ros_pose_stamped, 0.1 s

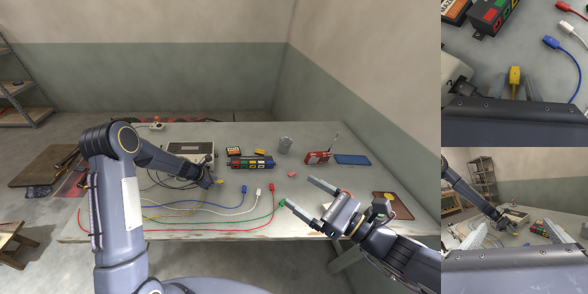R 365 -160 287, 64 77 -7, 77 -64 -1, 110. L 552 116 21, 36 -55 -75, -84 -54 0, 37. Camera 55 14 701, 73 12 -67, 17 -99 0
right_pose: {position: {x: 0.3645, y: -0.1598, z: 0.2866}, orientation: {x: -0.665, y: -0.307, z: -0.614, w: 0.295}}
right_gripper: {position: 0.1100}
left_pose: {position: {x: 0.5524, y: 0.1164, z: 0.0211}, orientation: {x: 0.822, y: -0.447, z: 0.309, w: 0.168}}
left_gripper: {position: 0.0375}

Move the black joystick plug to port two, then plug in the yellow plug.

right_pose: {position: {x: 0.3643, y: -0.1601, z: 0.2866}, orientation: {x: -0.664, y: -0.307, z: -0.615, w: 0.294}}
left_pose: {position: {x: 0.5531, y: 0.1136, z: 0.0175}, orientation: {x: 0.823, y: -0.448, z: 0.307, w: 0.168}}
